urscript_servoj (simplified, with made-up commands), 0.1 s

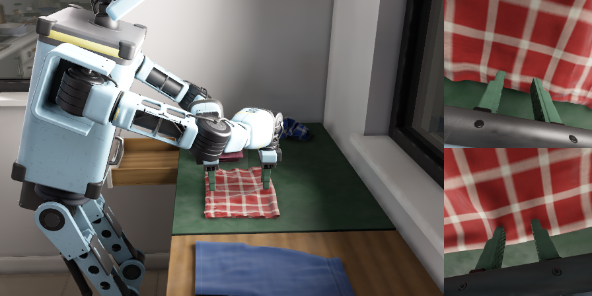R joints 84 3 -81 60 67 -85 -123, 532 1 836, -1 0 -100, 1 100 0, 37. L joints 71 14 -82 106 52 -97 86, 360 2 834, 6 1 -100, 0 -100 -1, 37. Torso joints 474. Base. Camera 324 -1400 1533, 4 92 -38, 100 -5 0
right: servoj([1.4632, 0.0493, -1.4211, 1.0533, 1.1643, -1.4836, -2.1439])
right: rq_move(169)
left: servoj([1.2392, 0.2503, -1.4378, 1.8424, 0.9088, -1.6915, 1.5061])
left: rq_move(170)
set_torso([0.474])
set_base([0.000, 0.000, 0.0000])

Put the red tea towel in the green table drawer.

right: servoj([1.4433, 0.0397, -1.4293, 1.0239, 1.1511, -1.4563, -2.1567])
left: servoj([1.2171, 0.2526, -1.4497, 1.8158, 0.8872, -1.6575, 1.4897])
